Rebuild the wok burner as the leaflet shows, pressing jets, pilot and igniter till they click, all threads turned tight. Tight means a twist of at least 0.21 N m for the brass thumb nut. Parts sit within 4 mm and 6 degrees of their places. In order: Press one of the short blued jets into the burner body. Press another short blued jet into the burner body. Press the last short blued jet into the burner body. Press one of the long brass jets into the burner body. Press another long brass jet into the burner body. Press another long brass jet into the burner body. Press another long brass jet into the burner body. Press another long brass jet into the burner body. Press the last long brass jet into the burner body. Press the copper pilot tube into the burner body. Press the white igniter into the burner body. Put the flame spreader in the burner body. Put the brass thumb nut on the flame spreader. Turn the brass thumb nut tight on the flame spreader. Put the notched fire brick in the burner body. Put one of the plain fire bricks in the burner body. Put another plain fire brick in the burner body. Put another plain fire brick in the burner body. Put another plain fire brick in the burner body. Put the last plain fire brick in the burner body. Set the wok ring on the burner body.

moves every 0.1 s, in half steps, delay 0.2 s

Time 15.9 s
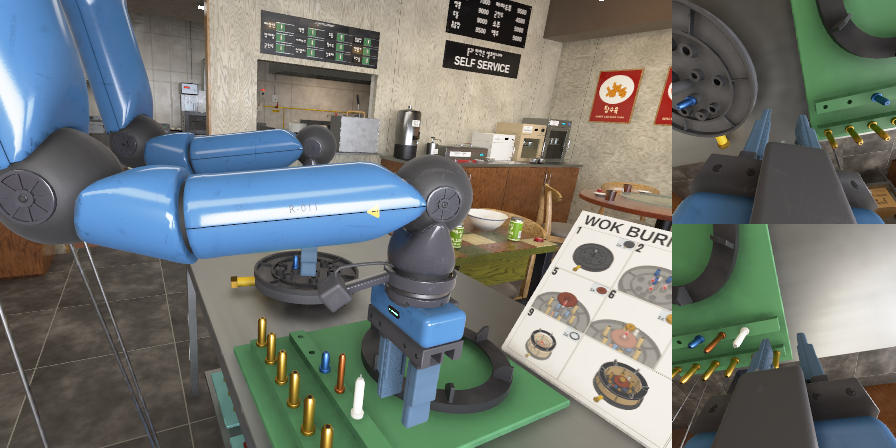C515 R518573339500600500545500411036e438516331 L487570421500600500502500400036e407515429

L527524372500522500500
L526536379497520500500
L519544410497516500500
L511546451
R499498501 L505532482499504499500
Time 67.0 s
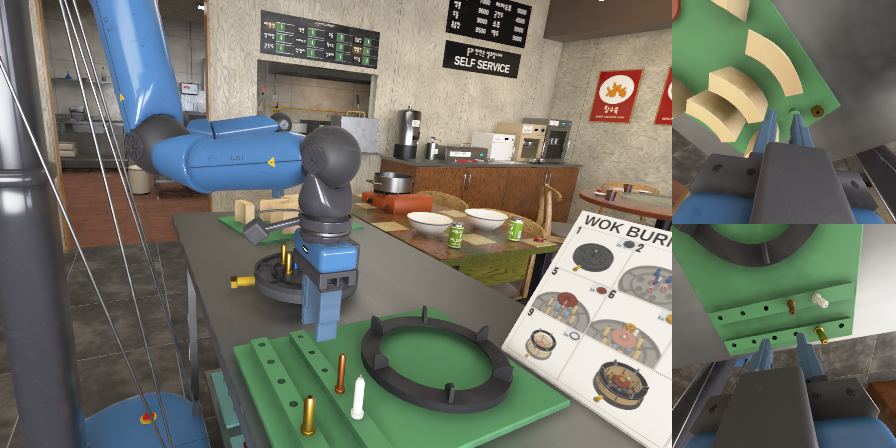C515 R493569365499600501543501410036e426514408 L451566569500600500477500403023e380513532

R498536463497498500500
R500522486
hold
hold
hold
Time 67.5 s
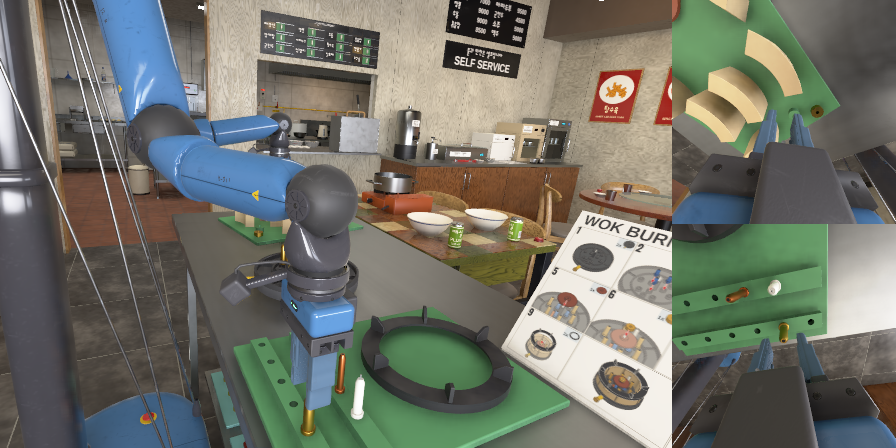C515 R492578348500600500545500411036e431510399 L451566569500600500477500403023e380513532

R500524500
R500546500
R500554503
R500548503500502500464
R500530503
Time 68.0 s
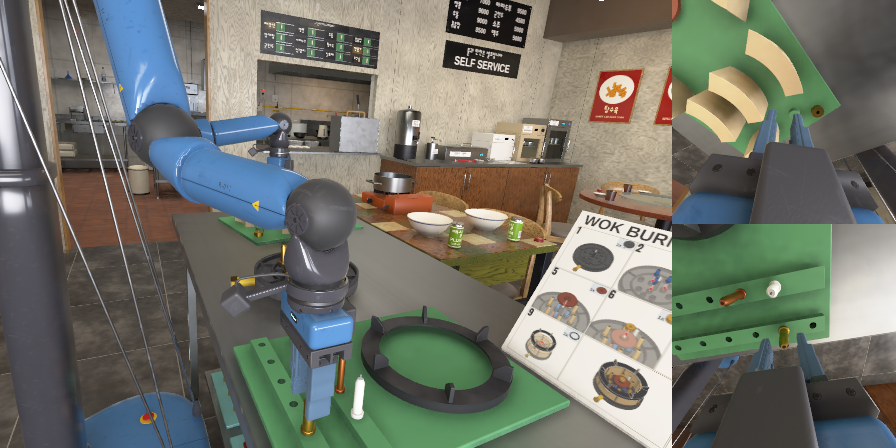C515 R492584349500600500545500411036e432510399 L451566569500600500477500403023e380513532

R500512500
hold
hold
hold
hold
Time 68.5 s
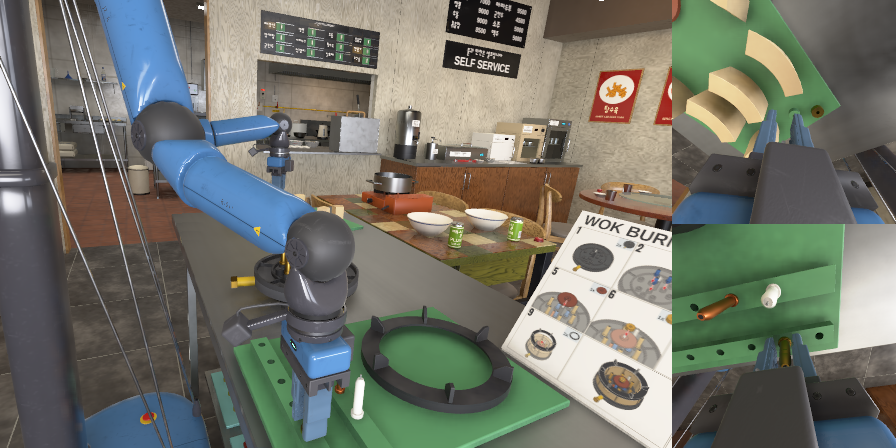C515 R493590349500600500544500410017e433509398 L451566569500600500477500403023e380513532

hold
hold
R500478500
R500458503
R498450518
R499454540
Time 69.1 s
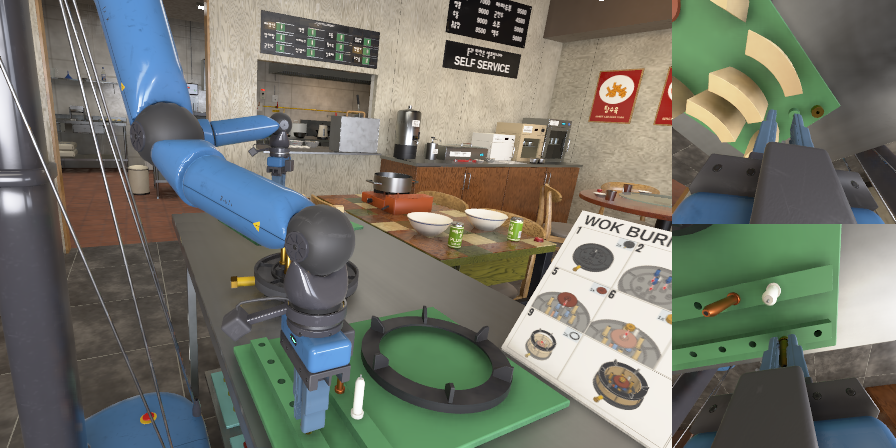C515 R493587349500600500544500410013e433509398 L451566569500600500477500403023e380513532

R498464576500504500500
R497474610
R497484627500504500500
R497488630501506501500
R495490631501506501500
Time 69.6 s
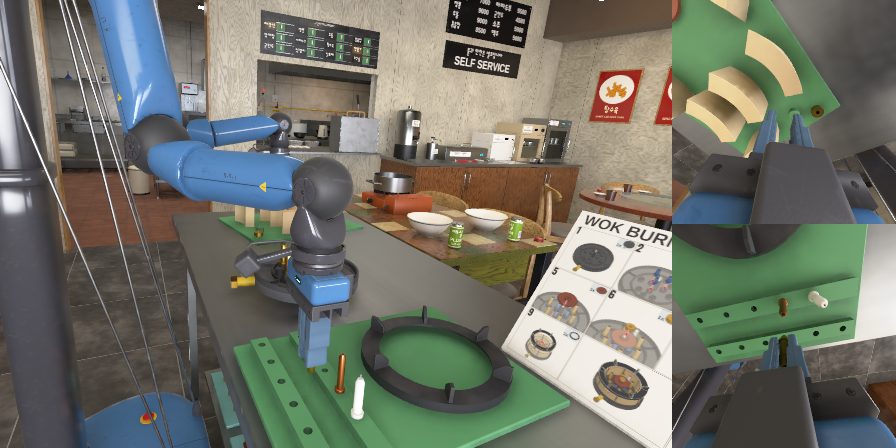C515 R492577372500600499542499409013e422515412 L451566569500600500477500403023e380513532

R495492631503506500500
R495492629501506499500
R497492630501506499500
R497494630503506500500
R497494630501506501500
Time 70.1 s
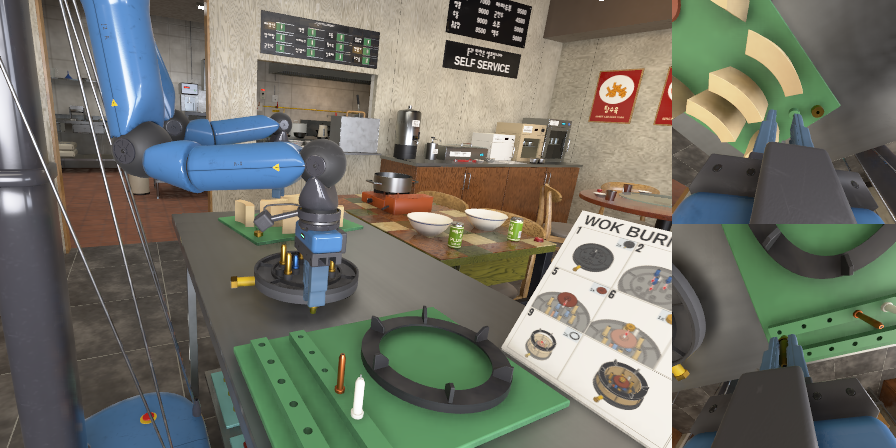C515 R490574404500600499537499407013e413517420 L451566569500600500477500403023e380513532

R498494632501506501500
R495496631503506500500
R495500629
R497506619503504500500
R499514589
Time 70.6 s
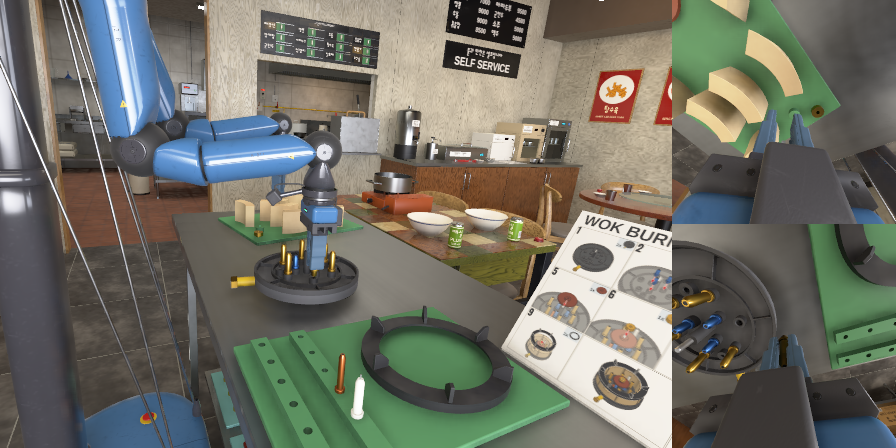C515 R489573439500600499532499405013e410518424 L451566569500600500477500403023e380513532

R499520554500504500500
R501514524
R501504507501500499500
hold
hold
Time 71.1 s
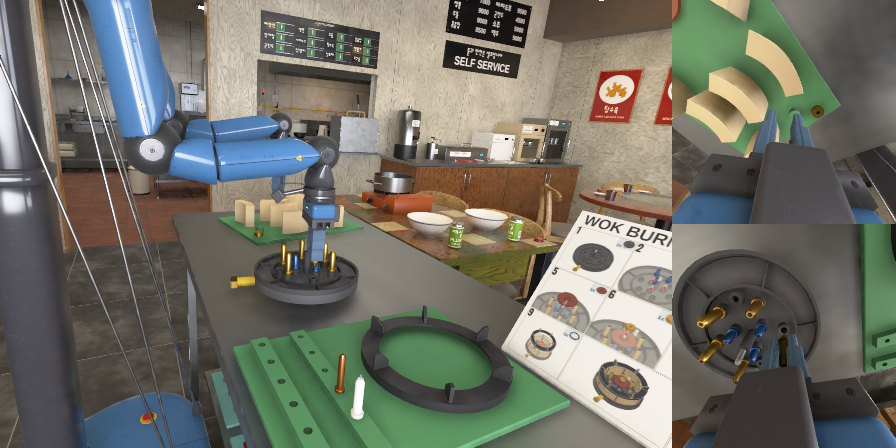C515 R489576456500600499530499405013e414517427 L451567569500600500477500403023e380513532

R497520500
R497540500501500501500
R497542500
R500532500
R500526500
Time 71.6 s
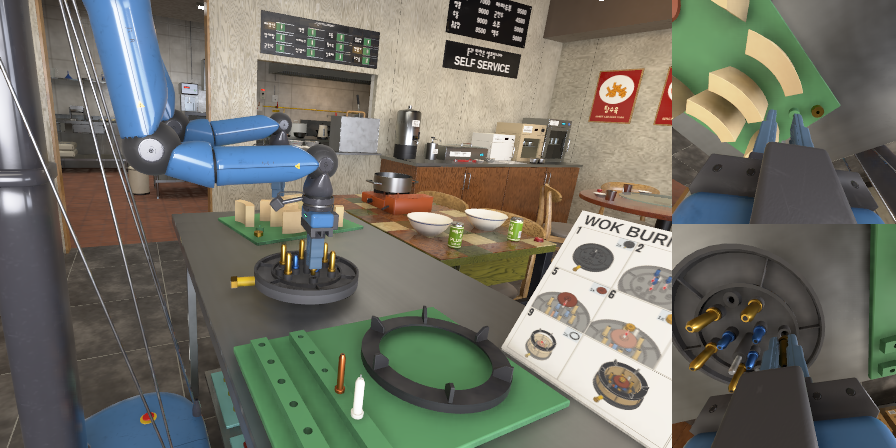C515 R488583456499600500530500405013e414517427 L451566569500600500477500403023e380513532

R497522500
R497504500
R497492500
R497490500
hold
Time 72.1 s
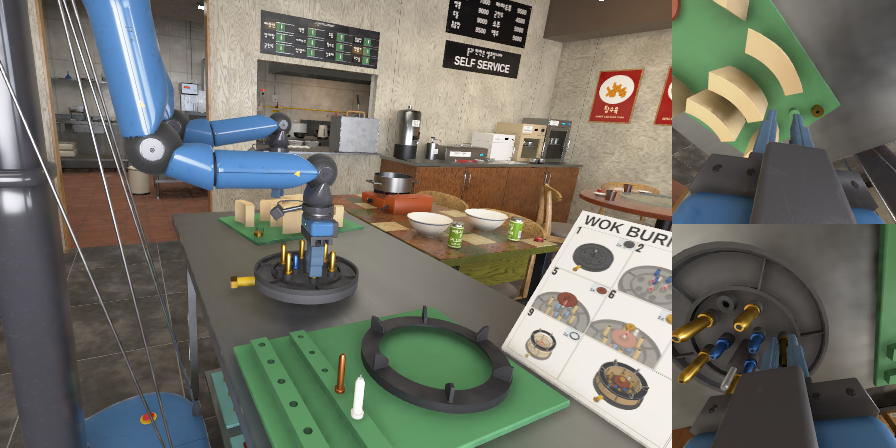C515 R488585456500600500530500405013e415517427 L451566569500600500477500403023e380513532

hold
hold
R497494500
R497498500500500500510
R497498500500500500509
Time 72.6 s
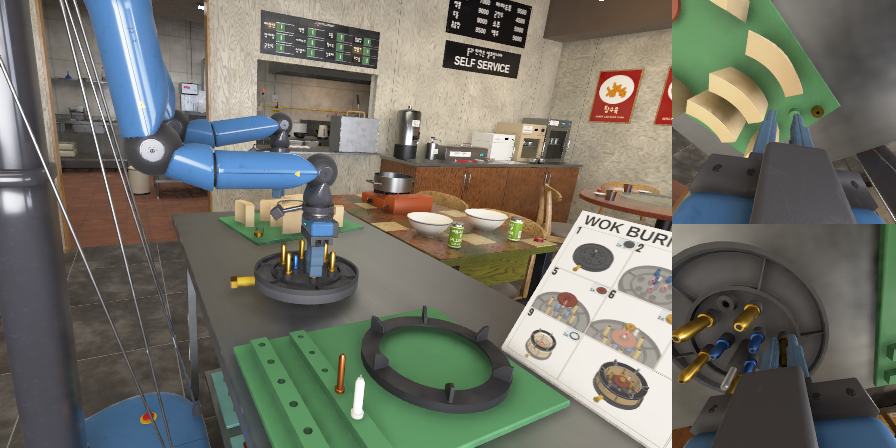C515 R488585456500600500530500405013e414517427 L451566569500600500477500403023e380513532

hold
hold
R500498500
R500480500
R500458500
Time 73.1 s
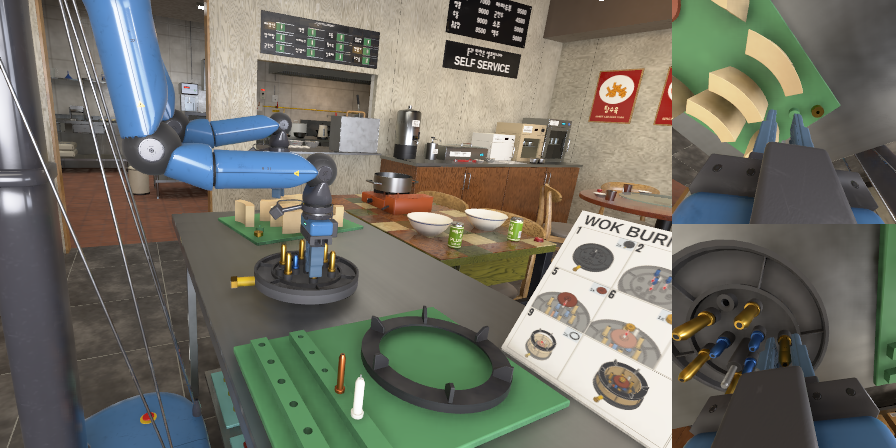C515 R488585456500600500530500405022e414517427 L451566569500600500477500403023e380513532

R500436500
R500424497
R502442479500508500500
R507470455499516501514
R513488421499528501500
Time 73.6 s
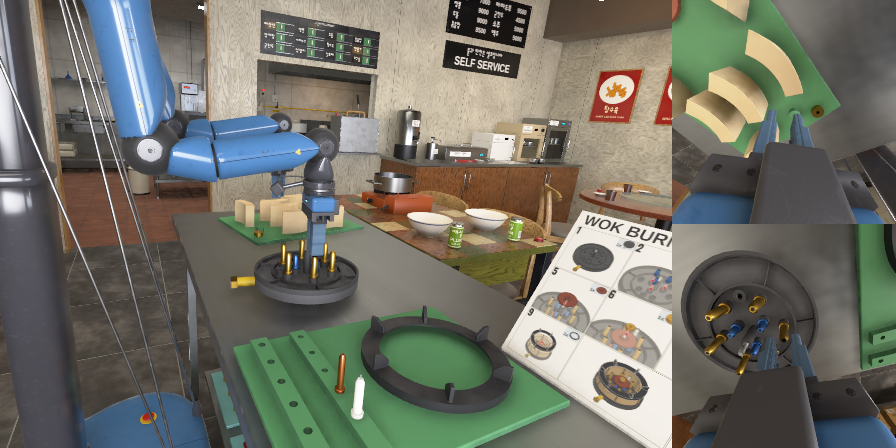C515 R488571455500600500530500404022e413517427 L451566569500600500477500403023e380513532

R517496393500540500500
R517502379500546500500
R517502376500546500500
R519500375499546501500
R519500375497548500500
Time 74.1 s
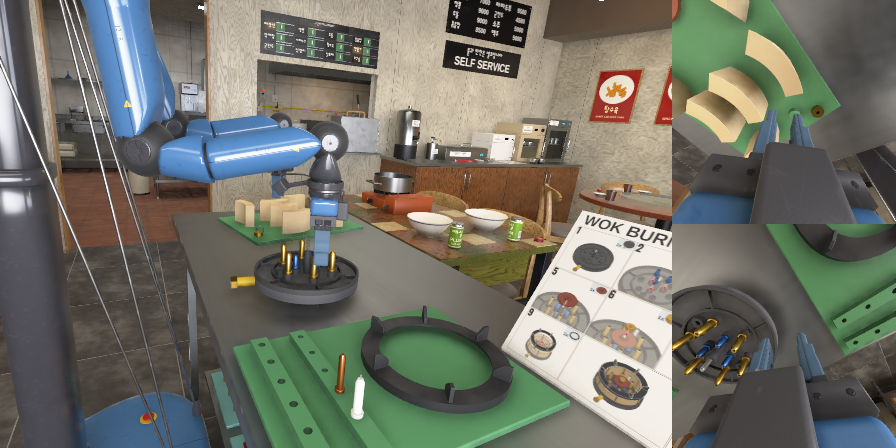C515 R492568430500600501497501400036e413517424 L451566569500600500477500403023e380513532

R520500376497548500500
R520502376499546501500
R520504376497546500500
R519508375497546500500
R517514379499544499500
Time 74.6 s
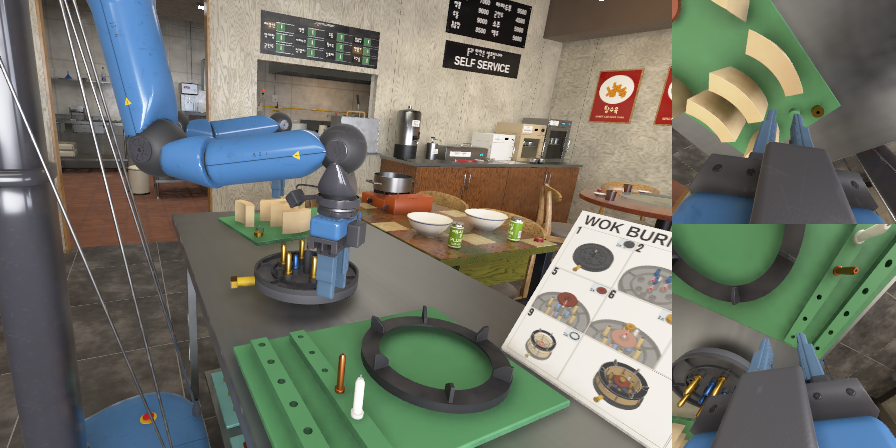C515 R499569393499600501451500413036e423516417 L451566569500600500477500403023e380513532

R517522390499542499500
R513528421497530500500
R507528455499516501500
R502518482500508500500
R502504496499502499500
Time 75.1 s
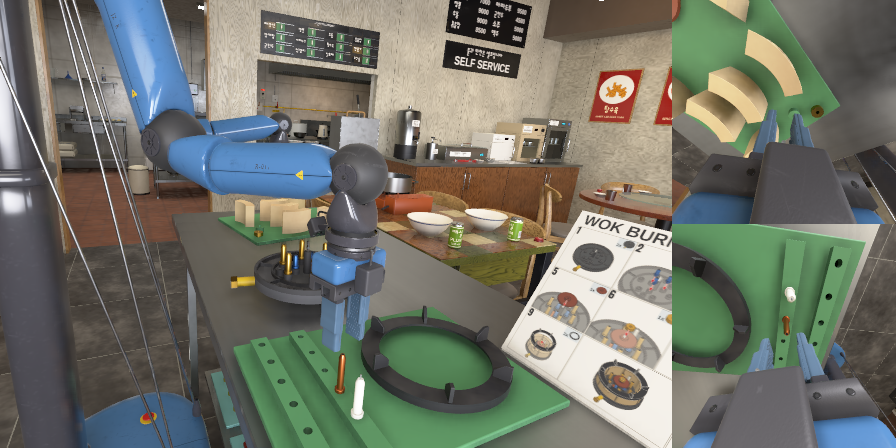C515 R502574369499600501427500432036e432512408 L451566569500600500477500403023e380513532

hold
hold
R500516500
R500532500
R500544500
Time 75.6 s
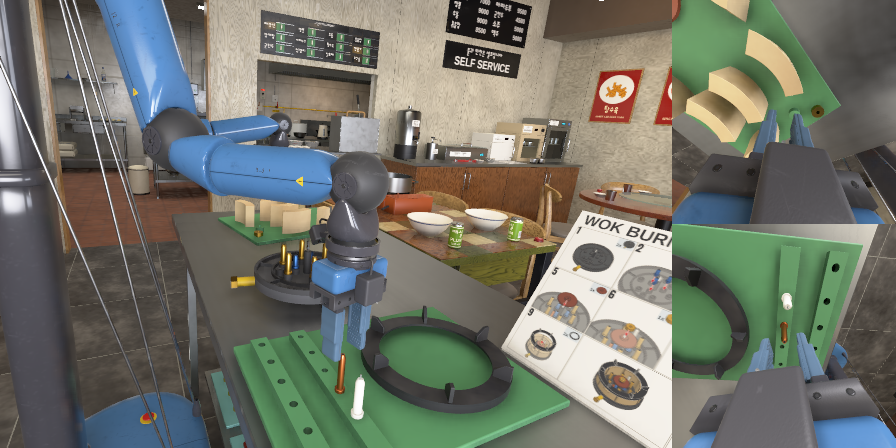C515 R503576368500600500426500433036e433511406 L451566569500600500477500403023e380513532

R500550500
R499546501499502499500
R499534501499502499464
R500520500
R500508500
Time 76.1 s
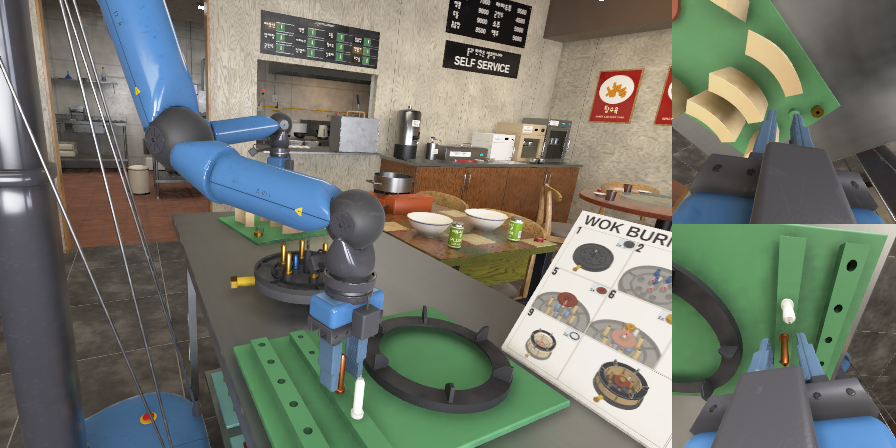C515 R502588368500600500425500434036e434511406 L451566569500600500477500403023e380513532

R500502500
hold
hold
hold
hold
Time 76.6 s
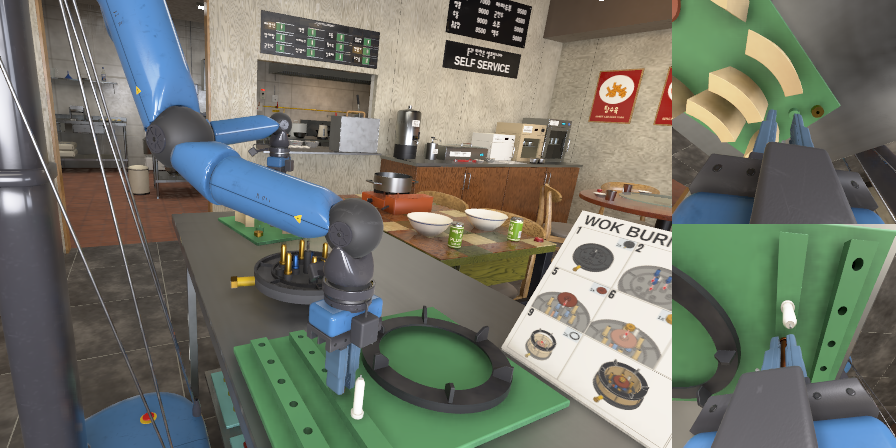C515 R503590368500600500425500434009e435510405 L451566569500600500477500403023e380513532

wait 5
R499476501
R498454504
R492446518
R485452542
R474458577500504500500
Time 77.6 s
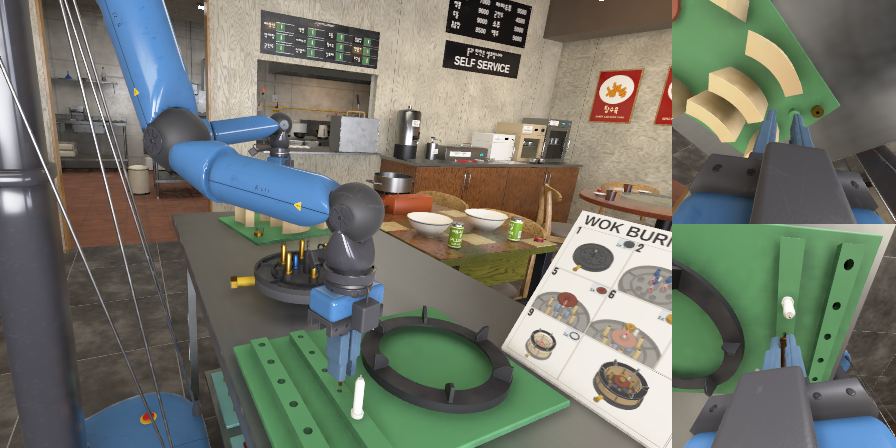C515 R502582370500600500425500434009e432512407 L451566569500600500477500403023e380513532

R462466608500506500500
R456472622501506501500
R454476626501506501500
R456478628501506501500
R454480626501504501500
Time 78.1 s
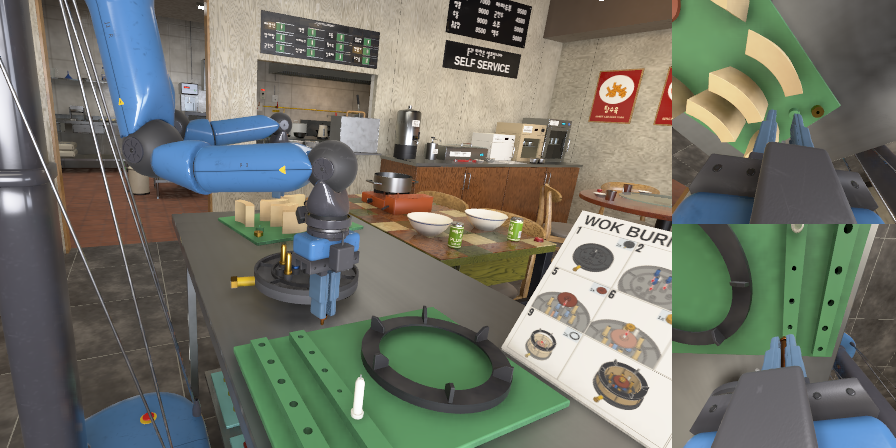C515 R492573397500600499422500437009e415517420 L451566569500600500477500403023e380513532

R456480625501504501500
R456480625503506500500
R456480628503506500500
R456482628501506501500
R456484628501506501500
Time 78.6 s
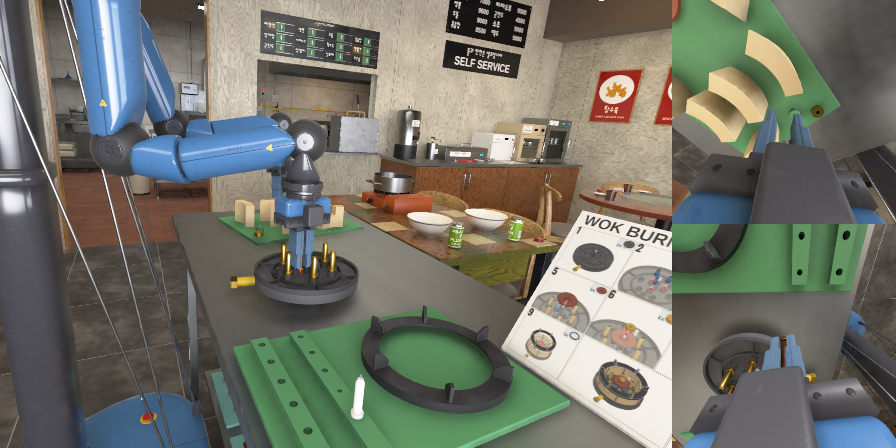C515 R480567431500600499419500441009e401518422 L451566569500600500477500403023e380513532

R456492625503506500500
R460516612503506500500
R466540592
R480552557
R492550524
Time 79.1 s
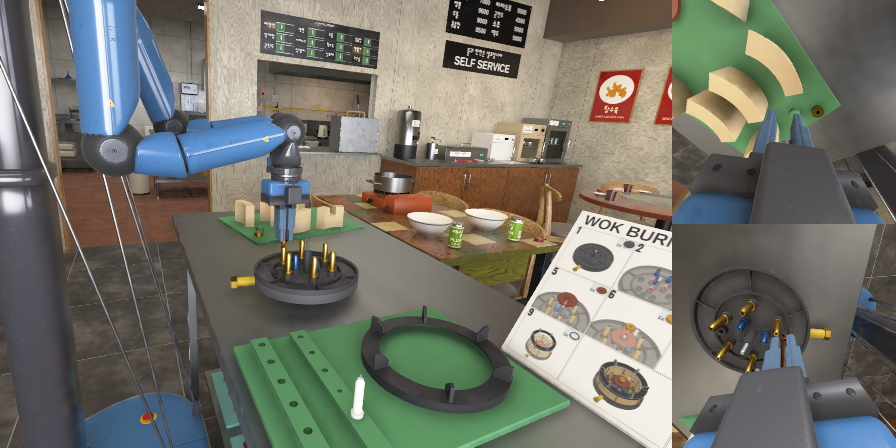C515 R469568460500600499416500445009e400518421 L451566569500600500477500403023e380513532

R497532506
hold
hold
hold
R501520501500502500500
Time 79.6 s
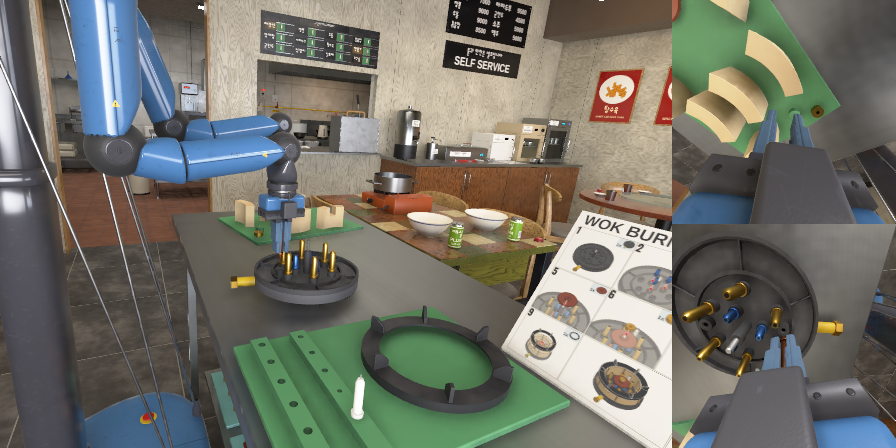C515 R468576465500600500416500445009e401518421 L451566569500600500477500403023e380513532

R501540501
R501542501
R499532501
R499526501
R500522500
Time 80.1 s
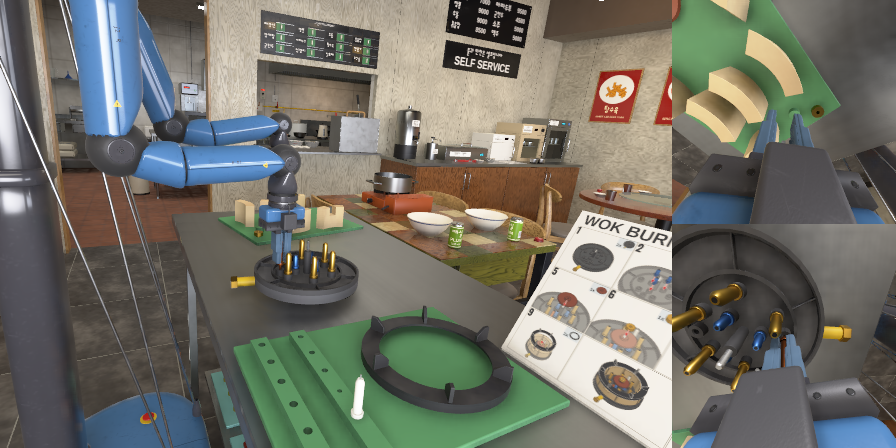C515 R468584465500600499416499446009e401518421 L451566569500600500477500403023e380513532

R500504500
R500492500
R500490500
hold
hold
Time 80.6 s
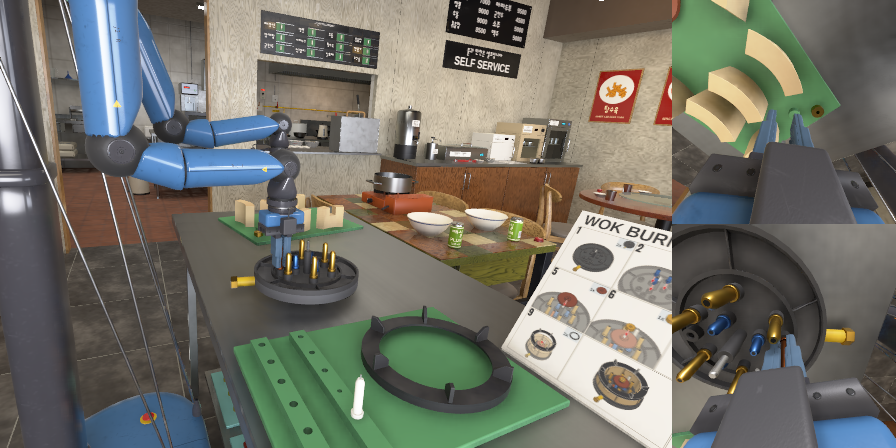C515 R468585465500600500416500446009e401518421 L451567569500600500477500403023e380513532

hold
R500494500
R499496501500500500513
R499498501
hold
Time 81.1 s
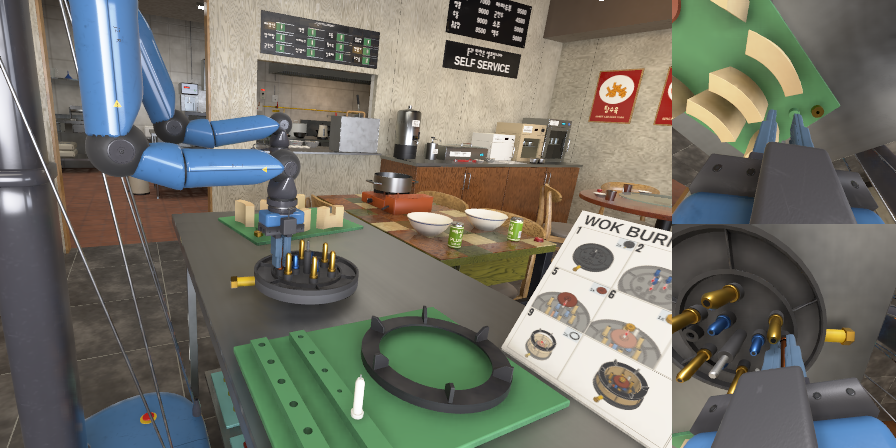C515 R468585465500600500416500446009e401518421 L451566569500600500477500403023e380513532

hold
R499496499
R499478499
R501454499
R502428496
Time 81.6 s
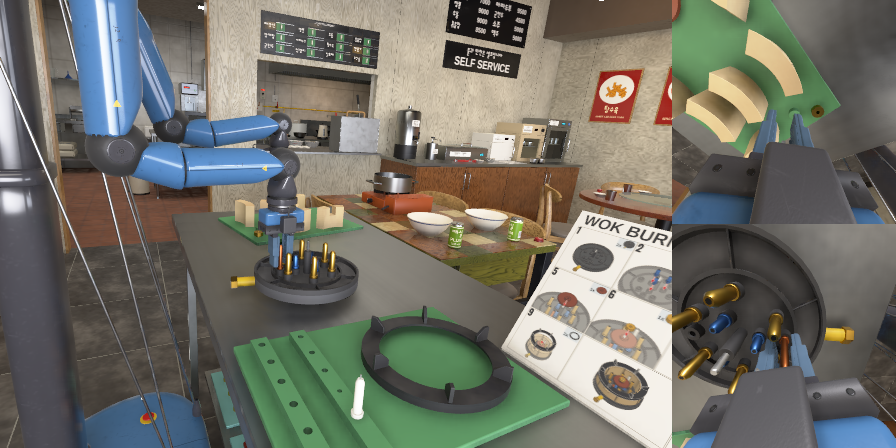C515 R468584466500600500416500446022e401518421 L451566569500600500477500403023e380513532

R503414486
R515432452500498500500
R530460419499496501514
R540482394499496501500
R544494378500496500500
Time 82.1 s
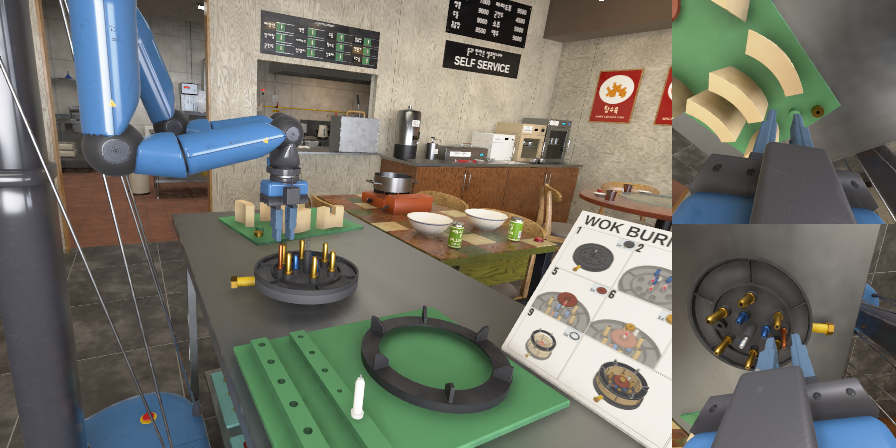C515 R470566459500600500416500445022e400518421 L451567569500600500477500403023e380513532

R544500372500494500500
R546500371497494500500
R546500371497494500500
R544502372
R544502372497496500500
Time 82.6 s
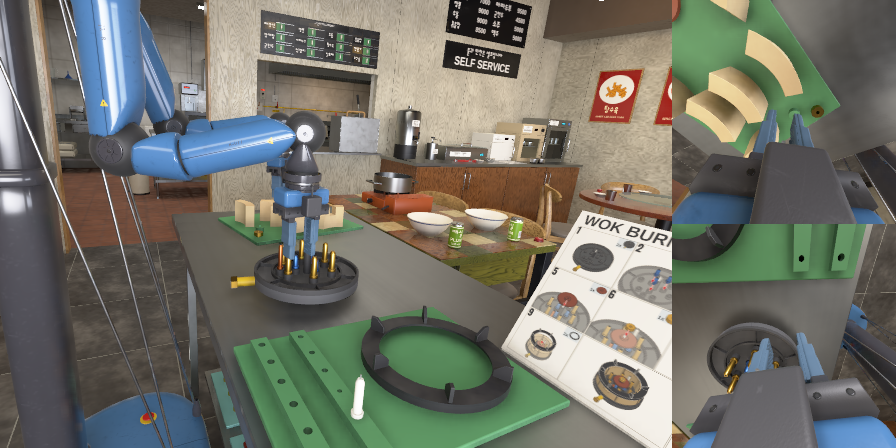C515 R484565422500600501420500441036e405518423 L451566569500600500477500403023e380513532

R546500371497494500500
R546500371497494500500
R546502371497496500500
R546506371499496499500
R544510372499494499500
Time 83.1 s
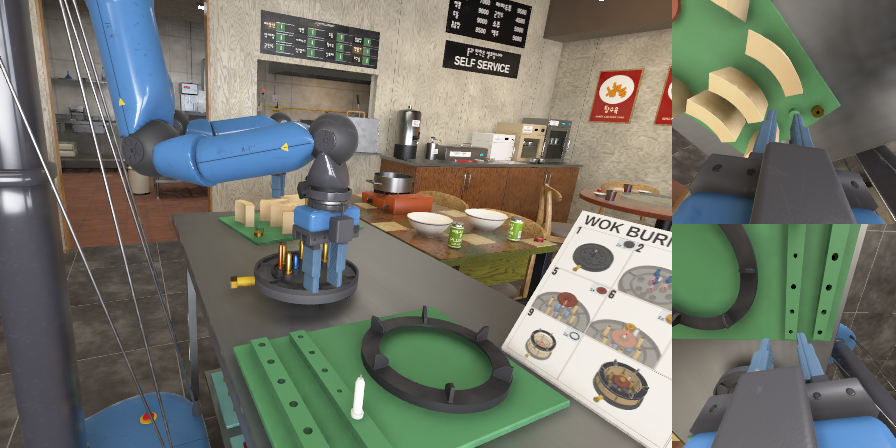C515 R495565392500600500422500437036e418516418 L451566569500600500477500403023e380513532

R543520377497494500500
R540532388497496500500
R526538420
R514538457499498499500
R505524482
